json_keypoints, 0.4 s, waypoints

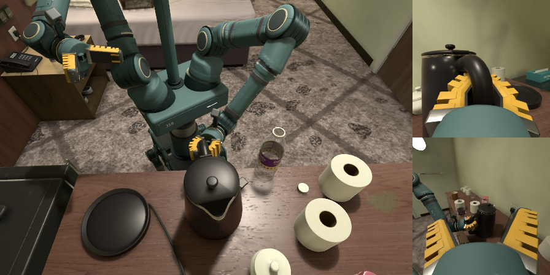R 288 -282 1329, 89 45 -7, 45 -87 19, 87. L 486 -152 1104, 50 -82 28, -80 -56 -21, 0. Camera 795 -311 1622, -53 32 -78, 54 84 -2
{"right": {"points": [181.5, -335.9, 1337.5, 264.1, -235.6, 1318.7, 312.6, -328.7, 1339.4]}, "left": {"points": [426.0, -53.7, 1070.7, 477.8, -157.8, 1102.2, 493.8, -146.6, 1106.4]}}

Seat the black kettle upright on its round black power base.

{"right": {"points": [180.3, -335.6, 1337.8, 263.0, -235.2, 1319.1, 311.5, -328.3, 1339.9]}, "left": {"points": [426.5, -57.6, 1128.1, 477.4, -161.6, 1161.1, 493.4, -150.5, 1165.6]}}
